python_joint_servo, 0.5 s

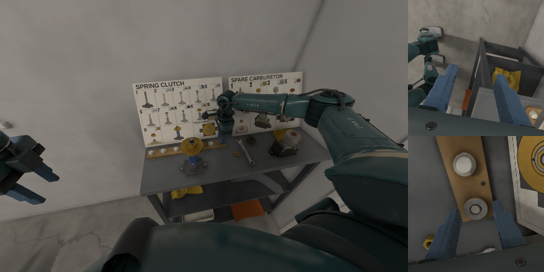R joints 81 49 -95 82 -94 78 -45, 522 -300 42, 1 0 -100, 98 -19 1, 40. L joints 128 57 -125 117 -73 80 -49, 395 260 196, -1 0 -100, 98 -19 -1, 46. Torso joints 423. Base. Camera 106 -32 506, 68 -28 -68, -39 -92 0
right.servo_j([1.418, 0.850, -1.651, 1.436, -1.648, 1.356, -0.787])
right.gripper.move(0.040)
left.servo_j([2.240, 1.001, -2.188, 2.045, -1.274, 1.399, -0.853])
left.gripper.move(0.046)
torso.move(0.423)
base.move(0.000, 0.000, 0.000)

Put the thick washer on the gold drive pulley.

right.servo_j([1.400, 0.844, -1.655, 1.426, -1.657, 1.336, -0.787])
